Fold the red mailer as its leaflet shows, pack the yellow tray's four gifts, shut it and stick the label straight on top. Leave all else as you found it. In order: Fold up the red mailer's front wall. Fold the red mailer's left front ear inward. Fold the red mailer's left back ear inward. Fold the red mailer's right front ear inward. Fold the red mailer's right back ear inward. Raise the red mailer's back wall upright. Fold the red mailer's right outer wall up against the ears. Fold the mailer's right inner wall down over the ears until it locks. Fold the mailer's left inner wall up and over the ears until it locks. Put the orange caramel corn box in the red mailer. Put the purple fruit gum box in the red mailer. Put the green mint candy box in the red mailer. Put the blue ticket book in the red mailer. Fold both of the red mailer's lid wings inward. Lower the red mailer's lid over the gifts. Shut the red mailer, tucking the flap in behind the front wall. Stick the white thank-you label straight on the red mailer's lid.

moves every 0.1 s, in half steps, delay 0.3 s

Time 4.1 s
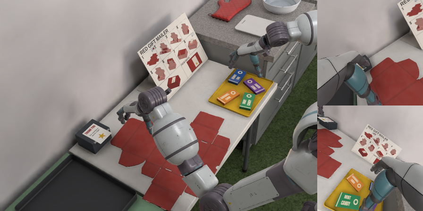C544 R577783601500600500418500557119t521486652i530630654m506630655e715718593 L452788528499600500581501442119t521514652i530370654m506370654e528786427

hold
hold
hold
hold
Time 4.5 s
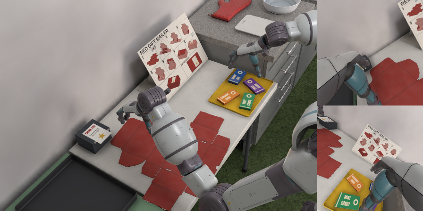C544 R578783601500600500418500557119t521486652i530630654m506630655e714719593 L453788528499600500581501442119t521514652i530370654m506370654e528786427

R502500500
R502502500 L502504500
R500504500e499500496 Le507490495
R500506500e499498492 L500506500e513478492
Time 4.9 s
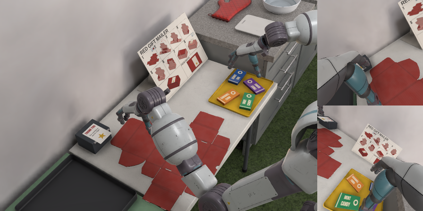C544 R577783601501600500418500557119t521486652i530630654m506630655e714719593 L452788528500600500581500442119t521514652i530370654m506370654e528786427

Re500496488 L500500500e516464489
Re500496486 Le520462489
R500502498e497496484 L502504498e520460489
R500500500e498494486 L500500500e519458491
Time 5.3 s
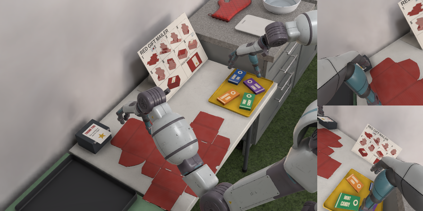C544 R577784601500600500418500557119t521486652i530630654m506630655e714718592 L452788528499600500581501442119t521514652i530370654m506370654e529784426

R500500498e498496486 L500502500e515464491
R500498500e500496490 L500500500e511474494
Le506486497
hold
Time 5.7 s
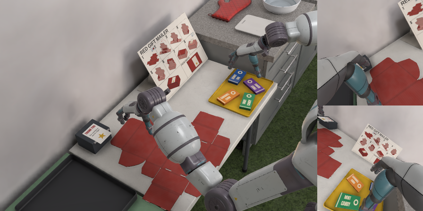C544 R578783601500600500418500557119t521486652i530630654m506630655e714717589 L452788528500600500581500442119t521514652i530370654m506370654e533774424

hold
hold
hold
hold
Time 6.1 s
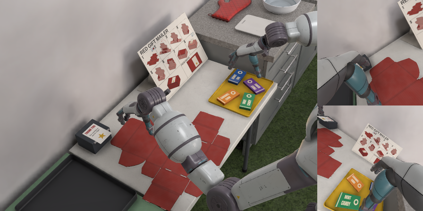C544 R578784601501600500418501557119t521486652i530630654m506630655e714717588 L452789528500600500581500442119t521514652i530370654m506370654e534773423

hold
Le479490481
Le462480464
Le452472457
Le457472462
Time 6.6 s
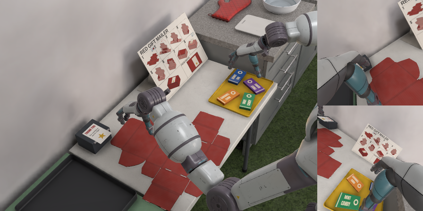C544 R578784601501600500418500557119t521486652i530630654m506630655e714717588 L452789528500600500581500442119t521514652i530370654m506370654e534773423

hold
Le488490488
hold
hold
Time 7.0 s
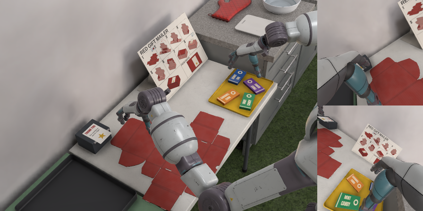C544 R578783601500600500418500557119t521486652i530630654m506630655e714717588 L452788528499600500581501442119t521514652i530370654m506370654e525767415

hold
hold
R476506492500496498500t500501500i500499500m500499500 L500504486500502498500t500499500i500501500m500501500
R450514482500492498500t500504501i500496501m500495500 L501512471498504498500t500496501i500504501m500505500
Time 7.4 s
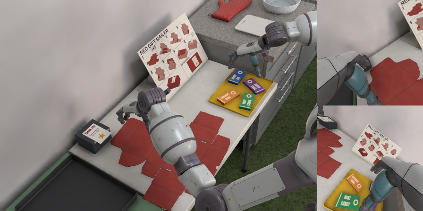C544 R578784601500600500418500557119t521486652i530630654m506630655e714717588 L452789528500600500581500442119t521514652i530370654m506370654e524767415

R424524470497490496500t500508501i500493501m500492500 L501524455497506496500t500493501i500507501m500508500
R413524466499488496500t500510501i500491501m500490500 L500528449497508496500t500490501i500509501m500510500
R409524462499488496500t500511500i500490500m500489500 L499528443497508494500t500489500i500510500m500511500
R409526464499488496500t500510500i500490500m500489500 L503526443495508495500t500489500i500510500m500511500
